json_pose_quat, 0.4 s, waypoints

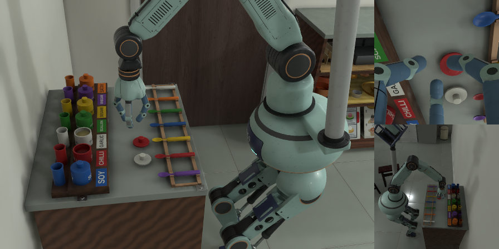R 454 16 72, 0 0 -100, -75 66 0, 30, tips 0 -23 147, 20 11 147, -20 11 146. Base. Camera 508 1052 776, -18 -80 -57, -98 19 4
{"arm": {"position": [0.454, 0.016, 0.072], "rotation": [0.001, -0.411, 0.912, 0.001], "gripper": 0.030, "thumb": [0.000, -0.023, 0.147], "index": [0.020, 0.011, 0.147], "middle": [-0.020, 0.011, 0.146]}, "base": [0.000, 0.000, 0.000]}

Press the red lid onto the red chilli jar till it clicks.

{"arm": {"position": [0.432, 0.049, 0.048], "rotation": [0.004, -0.452, 0.892, 0.002], "middle": [-0.020, 0.012, 0.146]}}
